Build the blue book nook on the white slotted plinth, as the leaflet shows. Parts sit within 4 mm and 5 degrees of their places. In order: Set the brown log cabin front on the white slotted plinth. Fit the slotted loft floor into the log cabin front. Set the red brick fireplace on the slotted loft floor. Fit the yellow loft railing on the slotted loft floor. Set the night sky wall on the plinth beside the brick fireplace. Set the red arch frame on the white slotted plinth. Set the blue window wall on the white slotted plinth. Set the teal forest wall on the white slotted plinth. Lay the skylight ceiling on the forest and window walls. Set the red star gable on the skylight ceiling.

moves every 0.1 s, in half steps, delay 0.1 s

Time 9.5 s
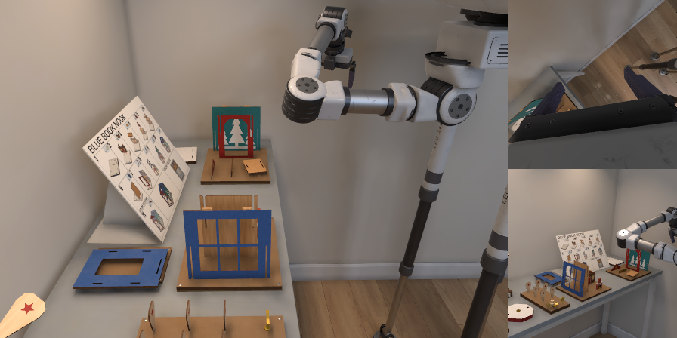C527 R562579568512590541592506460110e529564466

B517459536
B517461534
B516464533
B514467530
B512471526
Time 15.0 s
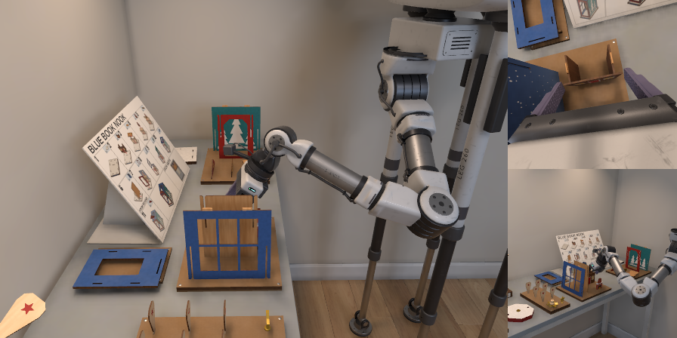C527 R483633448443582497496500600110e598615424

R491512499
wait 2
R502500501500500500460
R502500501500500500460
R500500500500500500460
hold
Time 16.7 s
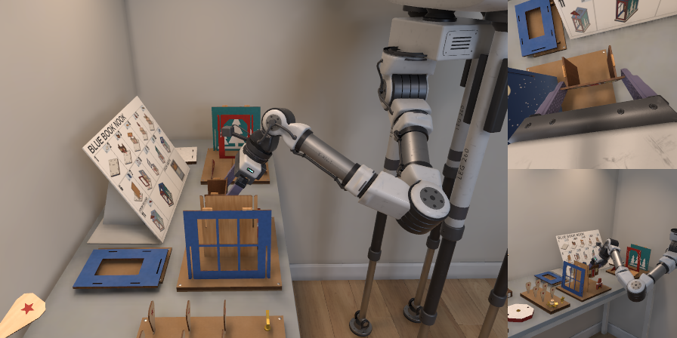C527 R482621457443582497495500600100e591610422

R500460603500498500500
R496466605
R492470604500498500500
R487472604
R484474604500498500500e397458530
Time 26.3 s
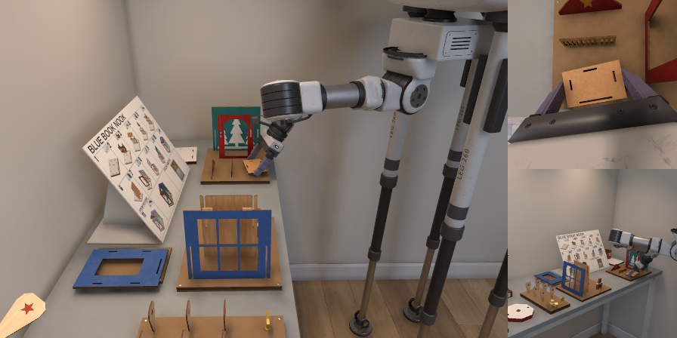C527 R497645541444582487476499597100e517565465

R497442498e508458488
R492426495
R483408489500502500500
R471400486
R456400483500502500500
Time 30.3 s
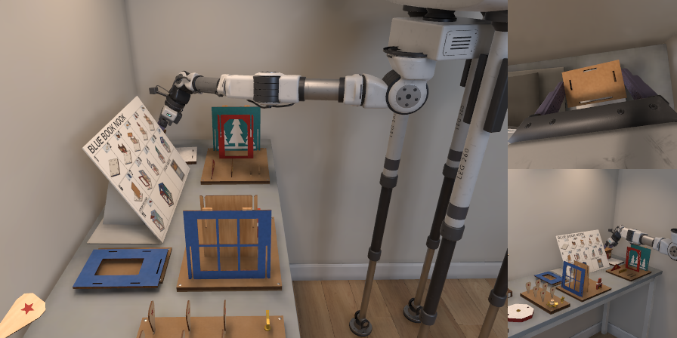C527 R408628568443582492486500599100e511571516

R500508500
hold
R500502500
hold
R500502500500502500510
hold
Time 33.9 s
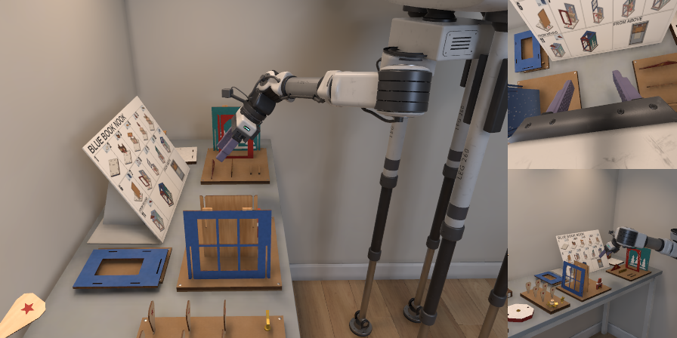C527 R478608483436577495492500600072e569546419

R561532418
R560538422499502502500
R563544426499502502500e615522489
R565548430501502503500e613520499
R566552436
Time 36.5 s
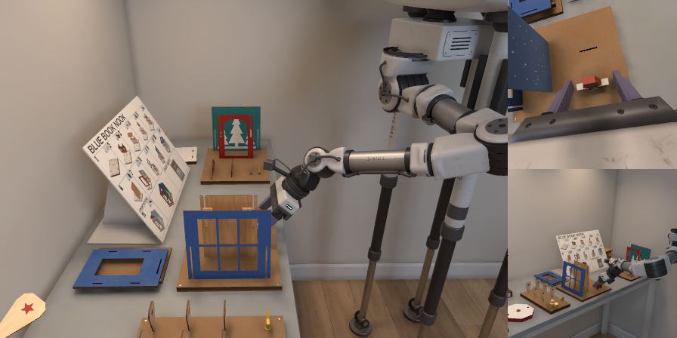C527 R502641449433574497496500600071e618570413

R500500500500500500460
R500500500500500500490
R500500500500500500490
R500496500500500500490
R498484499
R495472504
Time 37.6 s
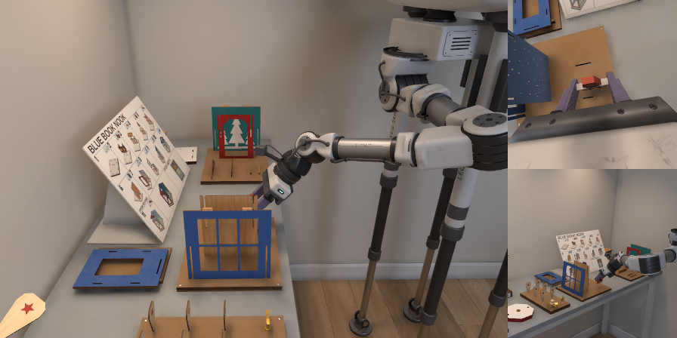C527 R495633457433575497495500600051e608568411

R437478590500498500500e375522509
R440478592500498500500e370508520
R440478592e374506528
R439480594499498502500e376508536
R440480595e378508547
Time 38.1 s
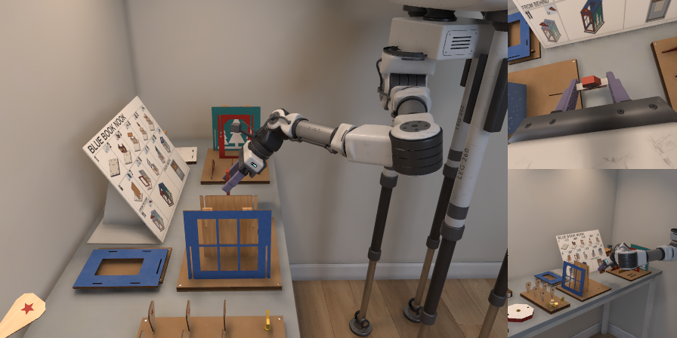C527 R478628481433574496494500600051e575572414

R442480596500498500500e382502557
R443480594500498500500e392498563
R442480593500498500500e397494569
R442480593
R442484593500498500500
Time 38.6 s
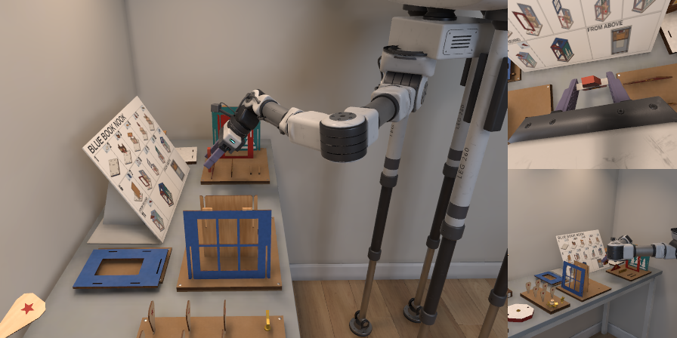C527 R463622506433574494492500600051e545572430

R439480594501498503500
R437482593501498503500
R435484592
R434484591500498500500
R433486588
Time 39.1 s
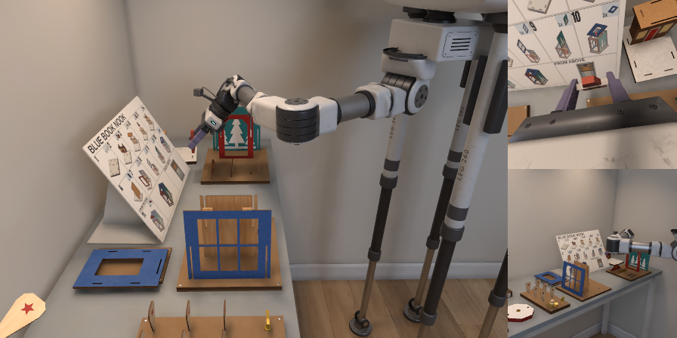C527 R446618531433574493490500599051e524572453

R430488586
R425490585501498503500
R422492583
R423496578
R425498568500498500500
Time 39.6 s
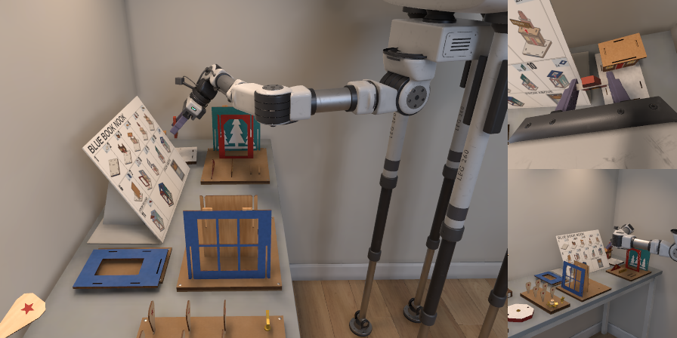C527 R428615554434574492488500599051e512571480

R430502557
R443508544
R458512528501500503500
R476508511
hold
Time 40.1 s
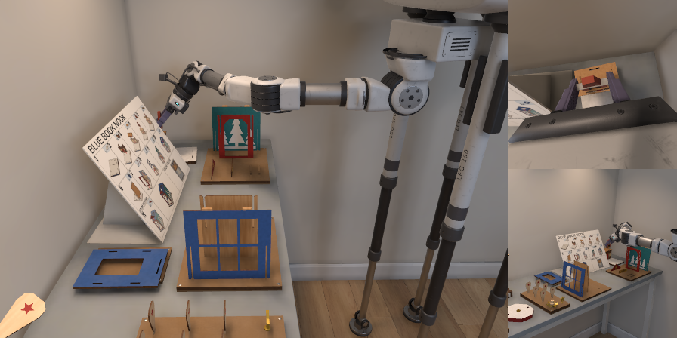C527 R412616568434575491486499599051e510572505

hold
hold
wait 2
R498500499
R497500501
hold
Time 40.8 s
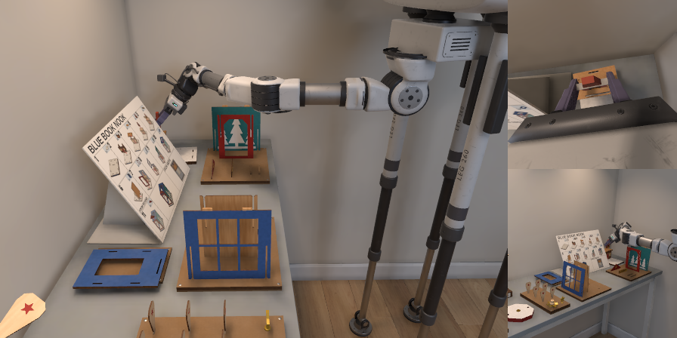C527 R411617568433574491486499599051e510572506

hold
hold
R485500497
R470502495498500499500
R467504495
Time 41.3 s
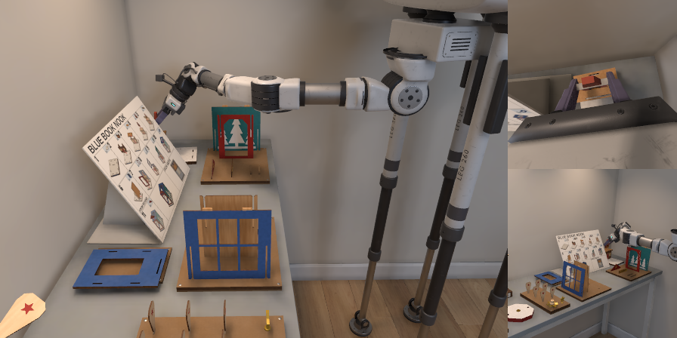C527 R408617568434574491486499599051e510572507

R472506496497500501500
R478506497
R482508498
R488508500
R494510498
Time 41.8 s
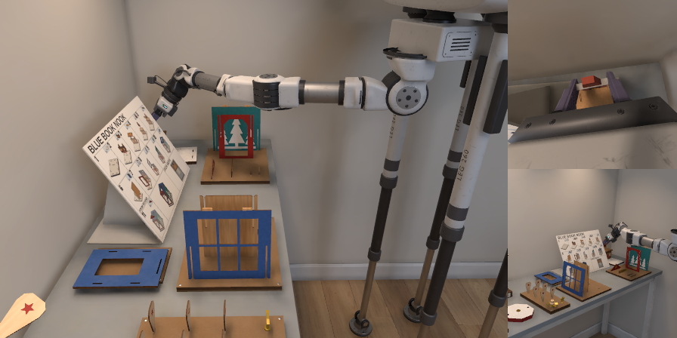C527 R402619567434574490486501599051e511573515

R497508501
hold
R500504500
R500508500
hold
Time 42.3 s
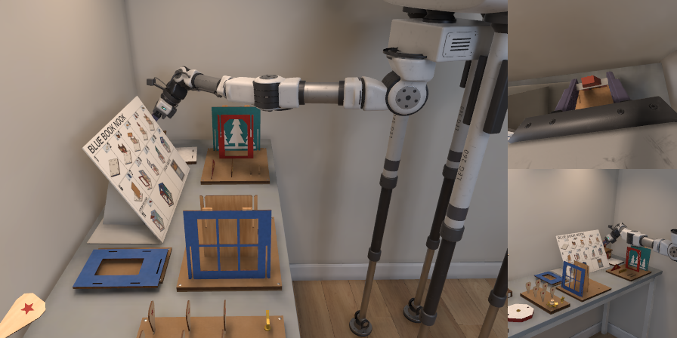C527 R401620567434574490486501599051e511574516

hold
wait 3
R500502500
R500506500
hold
hold
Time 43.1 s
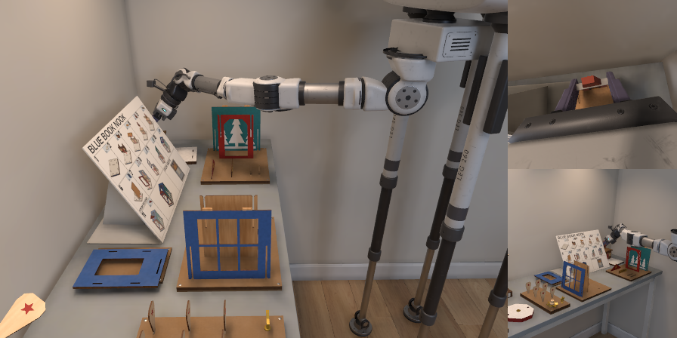C527 R401622567434574490486501599051e511574517

hold
R500500500500500500521
hold
hold
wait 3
R503496499
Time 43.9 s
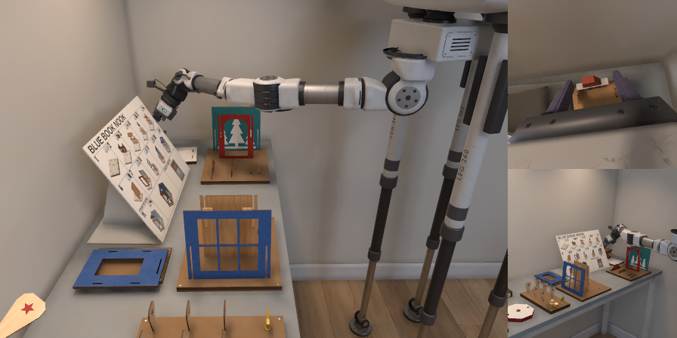C527 R401622567434574490486501599072e511575517

R509482501
R518464502
R532448502
R547440495500500500538
R566444483500502500500
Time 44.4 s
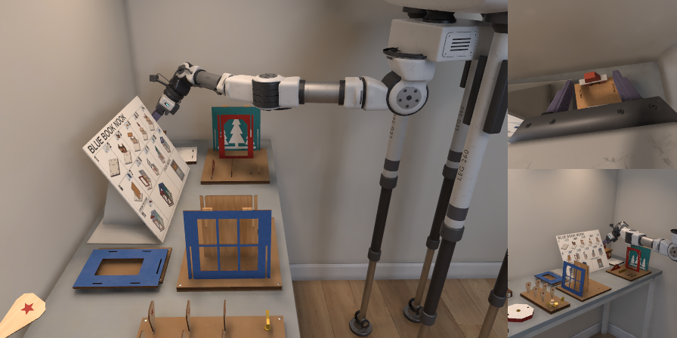C527 R405615568434574490486501599072e510571511

R581450471
R592458462499502497500
R593464456501502498500
R596472452501504498500
R597478451
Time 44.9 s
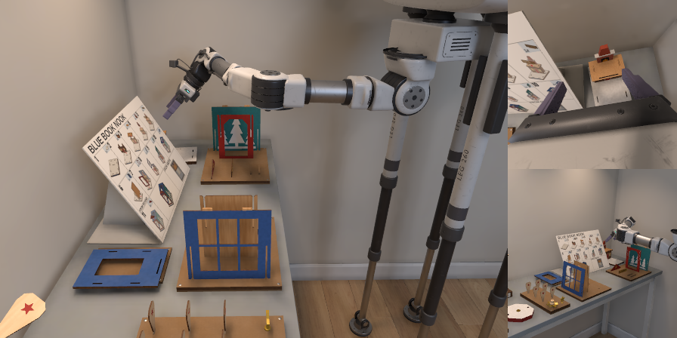C527 R426602560433574492488501599110e511565487

R597482451499502497500
R597488451501502498500e528486420
R598496452501502498500
R600504453501502498500
R601514459499504497500
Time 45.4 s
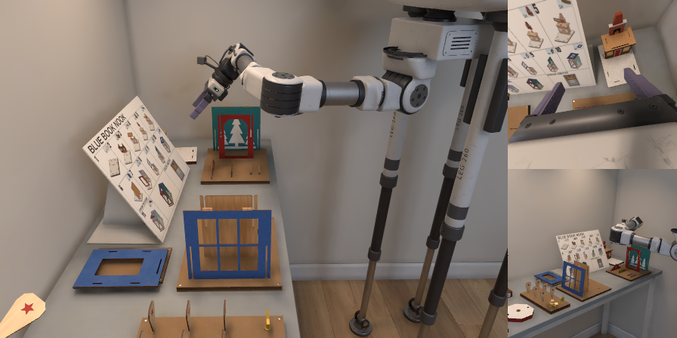C527 R452598547433574494491500600110e518561464

R601524463
R598538471501502498500
R595552476501502498500
R585566484
R575578492500502500500
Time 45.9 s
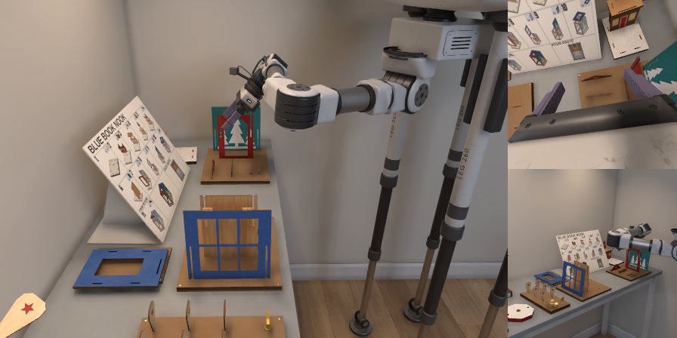C527 R478605538433574496494500600110e525565450

R555590500500504500500
R537594505
R513586506
R495572504
R484554502
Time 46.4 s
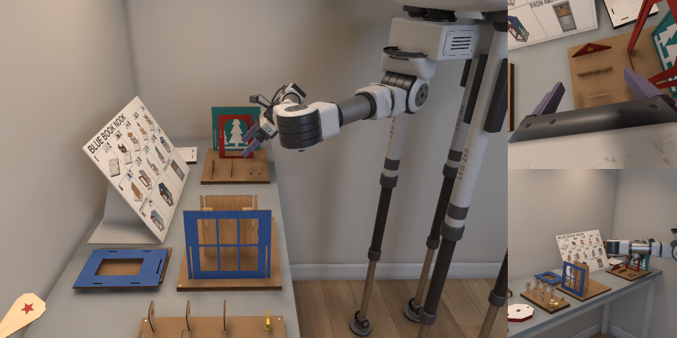C527 R490628538433574498496500600110e526576449

R483536501
R488518500
hold
hold
hold
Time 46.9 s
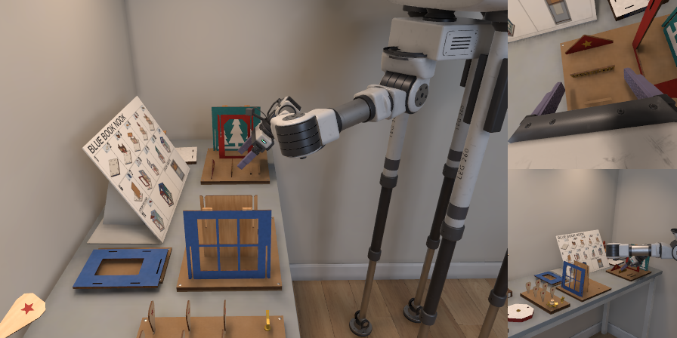C527 R487636538433574497496500600110e527580450

hold
R486514500
R472528499
R469534496e500506500
R472530499501502498500
R478524500
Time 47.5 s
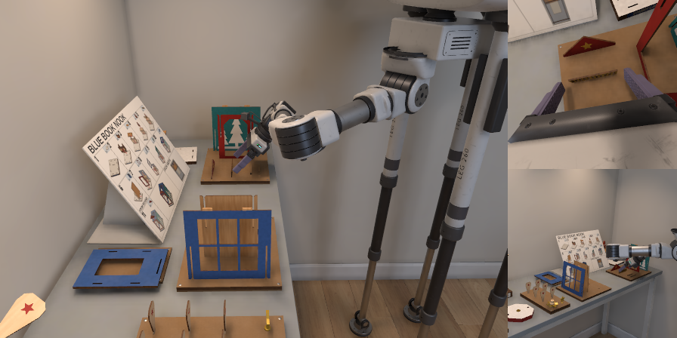C527 R482641537433574497496500600110e527582450

R484520499
R491512499
hold
hold
R500500500500500500460
R500500500500500500460
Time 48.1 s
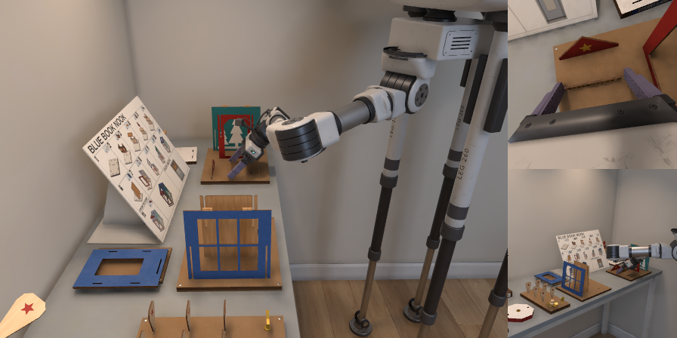C527 R479645537433575498496499600110e527583450

R500500500500500500460
R500500500500500500460
R500500500500500500490
R500500500500500500490
R500498500500500500490
R500484500
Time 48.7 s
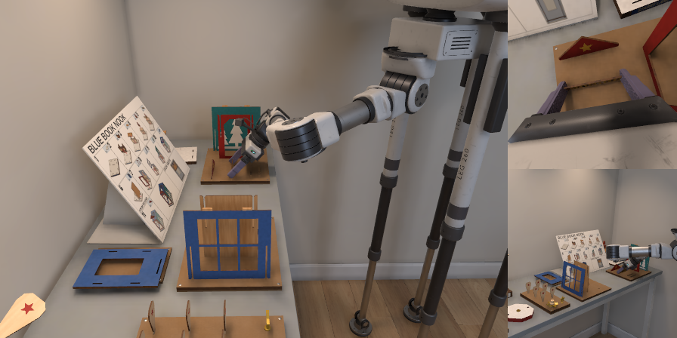C527 R479645537433575498496499600095e527583450

R497466501
R491444499500498500500
R482430498
R466418497500498500500e494452501
R446412498499498502500e491446506
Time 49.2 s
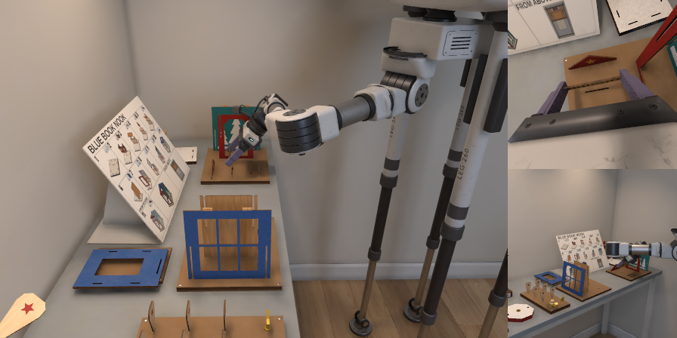C527 R476632537434575498496499600095e526578450

R430416502499496502500
R419426507500496500500
R411440519500496500500
R408454531500496500500
R407472547501496503500
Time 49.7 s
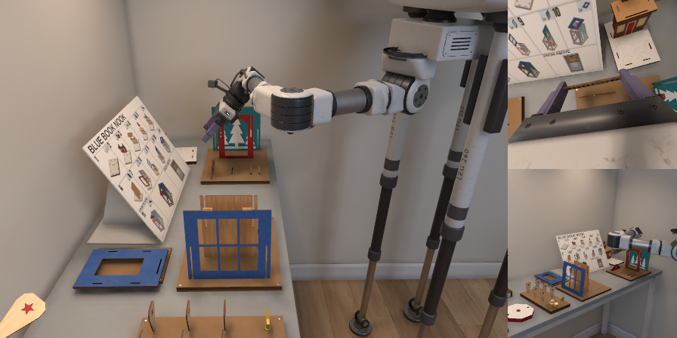C527 R456613540434575495492500600095e522567455

R410488558501496503500
R413504567499496502500
R418518571500496500500
R420528572
R422534568501496503500
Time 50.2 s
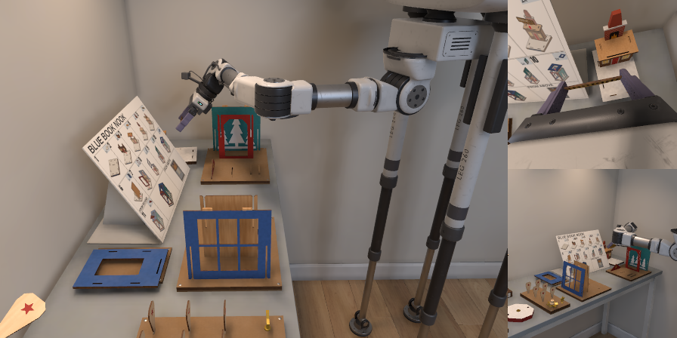C527 R433612556434575493488499599095e513567477

R426536559
R435536548
R450532532499500502500
R465528520
R482520510
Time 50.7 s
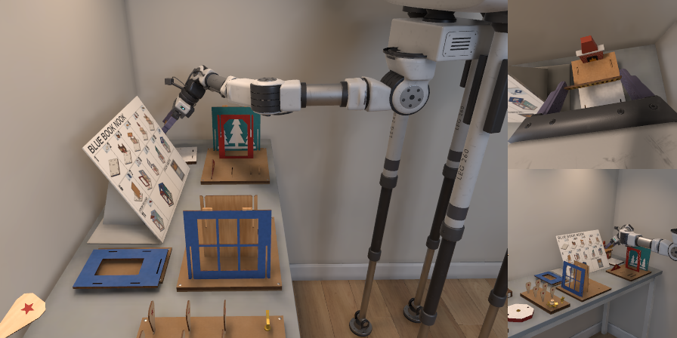C527 R416620569434575491486499599095e510572500

hold
hold
R500500500
hold
R498504499
R498506499
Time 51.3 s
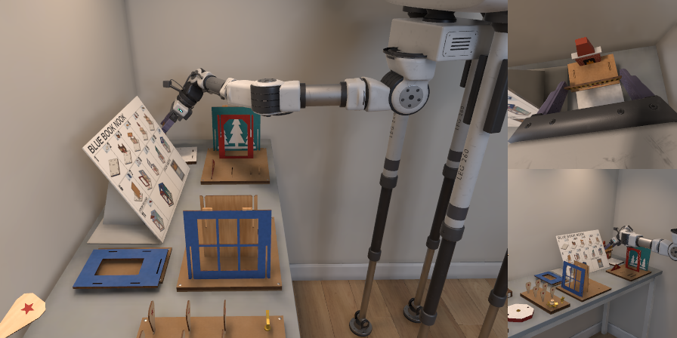C527 R415622569434574491486499599095e510573503

R500508500
R500508500500502500500
R500506500
hold
hold
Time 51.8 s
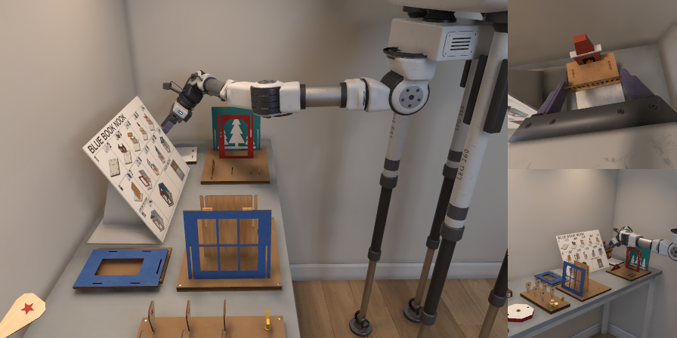C527 R415624569433574492487499599095e510574503

hold
hold
hold
R500504500
hold
R500504500
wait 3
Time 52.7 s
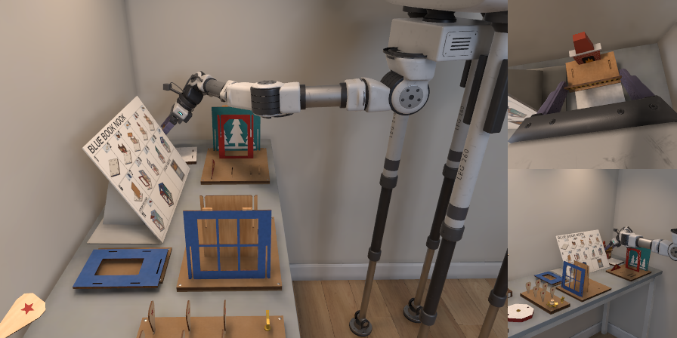C527 R415624569433574492487499599095e510575503

R500504500
R500506500
R500506500
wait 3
R500500500500500500515
hold
hold
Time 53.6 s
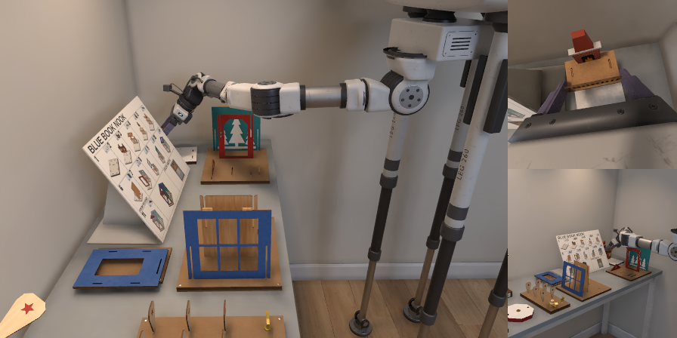C527 R415625569434574492487499599095e510575503

hold
hold
hold
R504490501
R513474502
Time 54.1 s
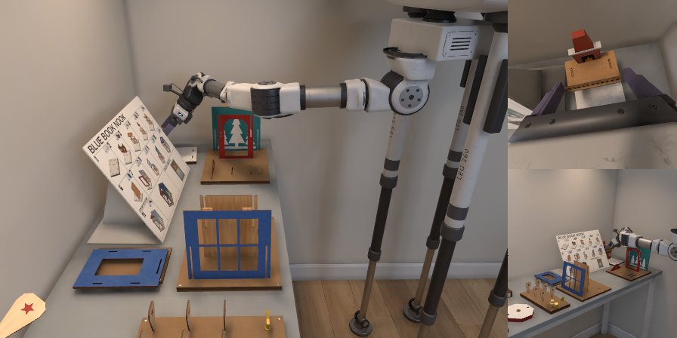C527 R415625569433574492487499599110e510575503

R524460496
R534458489501500498500
R546464470
R559474446501500496500
R568482425502502494500
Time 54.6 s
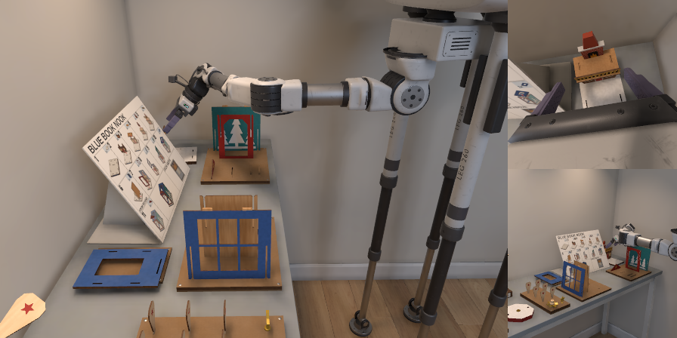C527 R422617567434575492487499599110e510570495

R572484416500502493500
R571488413500502493500
R570490412500500493500e536484397
R569490409500500493500
R569490409500502493500
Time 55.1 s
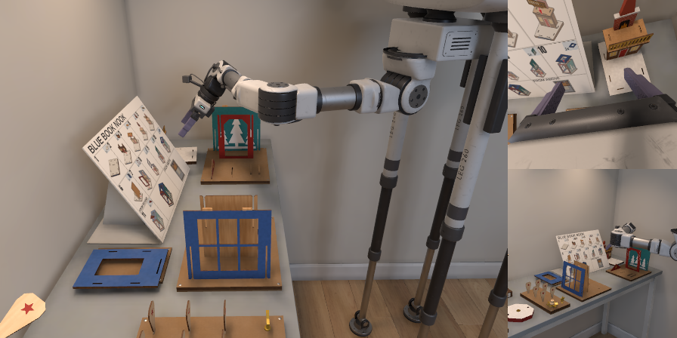C527 R440612545437578494489499599110e516567467

R569492409501502491500
R569490409501502491500
R569490409500502493500
R569492409500502493500
R571492410500502493500
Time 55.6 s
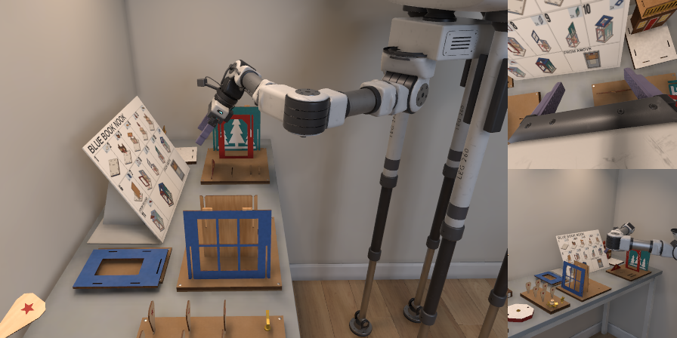C527 R459610522442581495491499600110e531565442

R572490411500502493500
R574490412500502493500
R573490414502502494500
R575492415502500494500
R577492419502500494500
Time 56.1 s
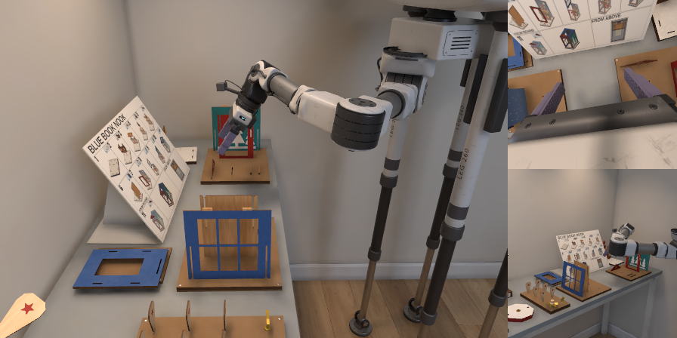C527 R478607498446584496493500600110e555564423

R571492427500502493500
R560492437
R548494448
R535494461
R521496475501500498500
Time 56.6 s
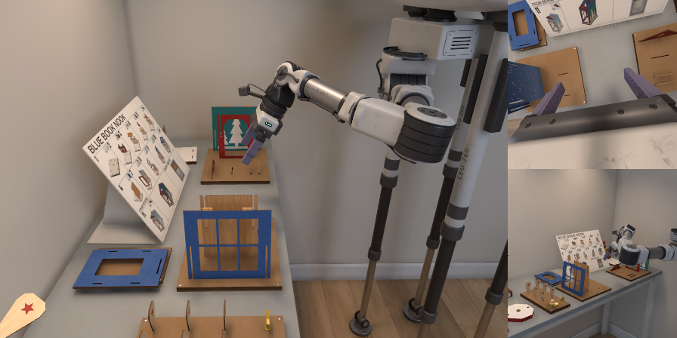C527 R495605480449586497494500600110e582566413

R509498489
hold
hold
B501500500
B508499500
B522499501
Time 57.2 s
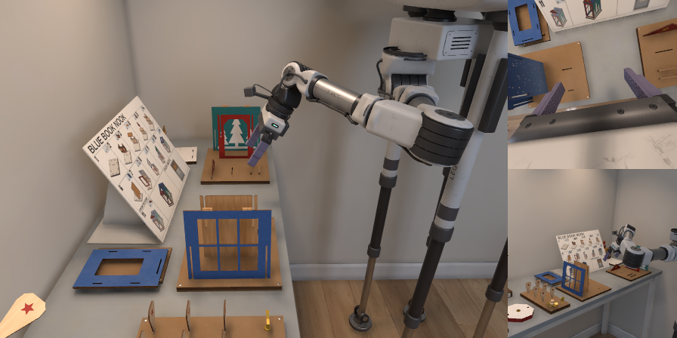C527 R498604477449586498494499600110e587566412

B538499501
B550499501
R497504498 B557498501
B559498501
B555498501
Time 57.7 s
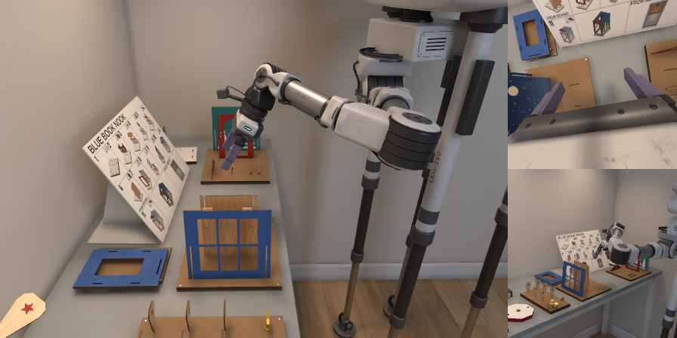C527 R478604471449586497493499600110e568566406

B546499501
B533499501
B517499501
hold
hold
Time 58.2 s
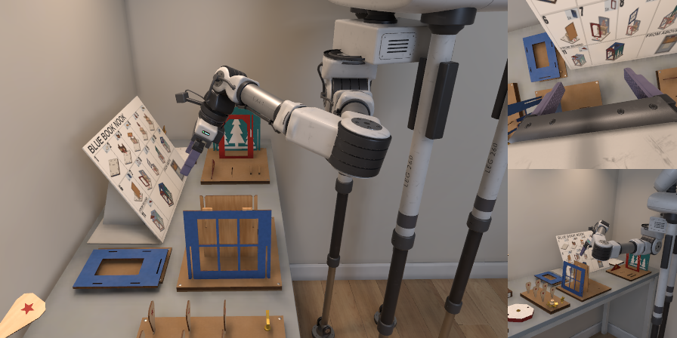C527 R457605464450586497493499600110e548566400

hold
hold
hold
hold
R502500497500500500460
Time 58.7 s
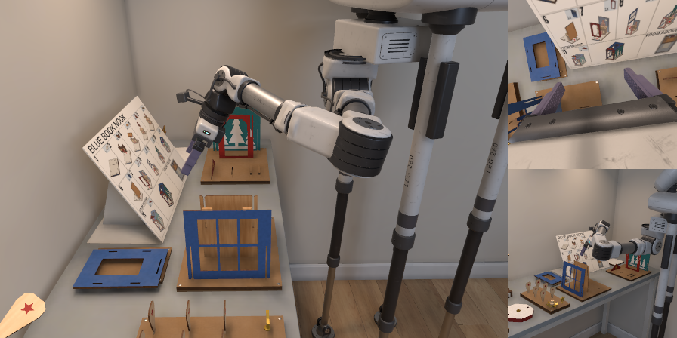C527 R458605465450586497493499600110e549566400

R513498484500500500460
R525496466501500498460
R538488446499502497500
R547484428501502496500
R557482420501502496460
